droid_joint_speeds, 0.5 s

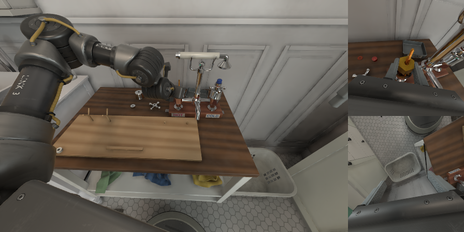R joints -27 147 43 96 -83 48 134, 473 -360 271, 0 0 -100, 0 100 0, 110. L joints 113 28 -106 122 -66 -43 -10, 620 139 134, 83 -15 -53, -18 -98 0, 36. Torso joints 577. Base. Head 16 44. Camera 129 22 456, 69 20 -70, 28 -96 0

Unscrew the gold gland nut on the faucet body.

[0.00, -0.01, -0.01, 0.00, 0.00, 0.00, -0.01, 0.00, 0.12, -0.21, -0.16, -0.05, -0.15, 0.06, 0.43, 0.54, 0.000, 0.000, 0.000, 0.005, 0.00, 0.00]
